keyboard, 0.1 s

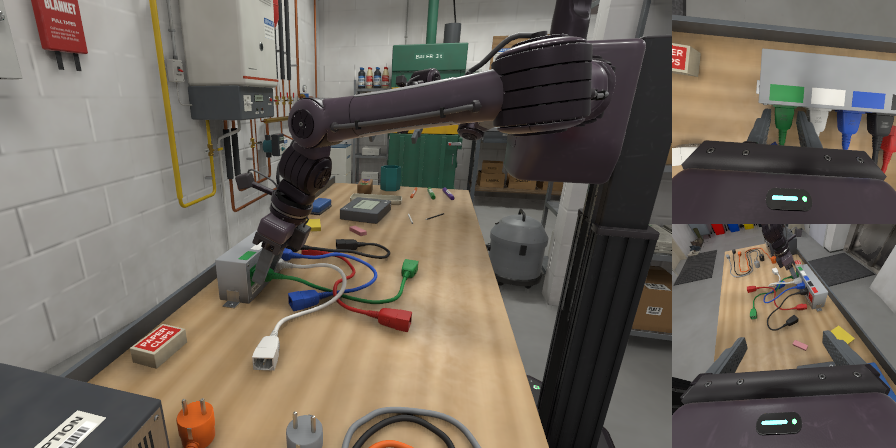R 155 101 1040, -38 52 -77, -90 1 44, 110. L -128 295 607, -38 92 10, 26 0 97, 37. Camera 348, 0 32 95, 100 0 0

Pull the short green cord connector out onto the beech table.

L> x37
